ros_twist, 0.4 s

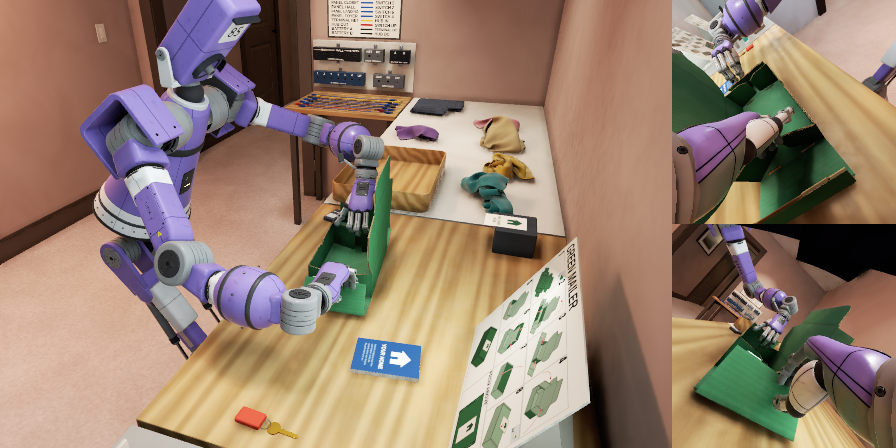R 551 -180 61, 12 62 -78, 3 78 63, 17, tips 15 31 124, 21 61 125, 4 66 127, -13 63 122. L 500 145 61, 0 23 -97, -8 97 23, 0, tips 64 -96 80, 23 -80 105, 5 -84 111, -14 -78 106. Base. Camera 843 -1032 701, -29 84 -46, 94 33 -1

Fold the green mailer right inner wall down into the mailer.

right_twist: {linear: {x: -0.004, y: 0.080, z: 0.059}, angular: {x: 0.27, y: 0.00, z: 0.18}}
right_gripper: {position: 0.017}
right_thumb: {thumb_x: 0.000, thumb_y: 0.000, thumb_z: 0.000}
right_index: {index_x: 0.000, index_y: 0.000, index_z: 0.000}
right_middle: {middle_x: 0.001, middle_y: -0.003, middle_z: -0.002}
right_ring: {ring_x: 0.000, ring_y: 0.000, ring_z: 0.000}
left_twist: {linear: {x: 0.000, y: 0.000, z: 0.000}, angular: {x: 0.00, y: 0.00, z: 0.00}}
left_gripper: {position: 0.000}
left_thumb: {thumb_x: 0.000, thumb_y: 0.000, thumb_z: 0.000}
left_index: {index_x: 0.000, index_y: 0.000, index_z: 0.000}
left_middle: {middle_x: 0.000, middle_y: 0.000, middle_z: 0.000}
left_ring: {ring_x: 0.000, ring_y: 0.000, ring_z: 0.000}
cmd_vel: {linear: {x: 0.000, y: 0.000}, angular: {z: 0.000}}
